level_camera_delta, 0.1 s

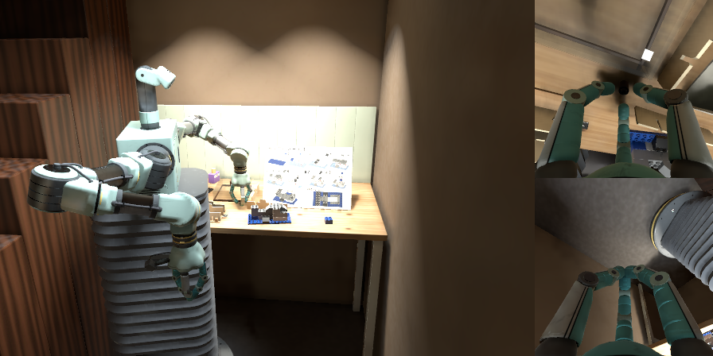R -205 640 889, 1 100 -1, -1 1 100, 0, tips 0 -7 146, 7 5 146, -6 5 146. L -133 784 1823, 0 100 0, 74 0 67, 32, tips 0 24 146, 21 -11 147, -21 -12 147. Base. Camera 810, 0 34 94, 100 1 0

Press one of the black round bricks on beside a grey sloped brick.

R500500500t500504499i495499498m504497497 L500502500t500501500i500500500m500500500 B500500500
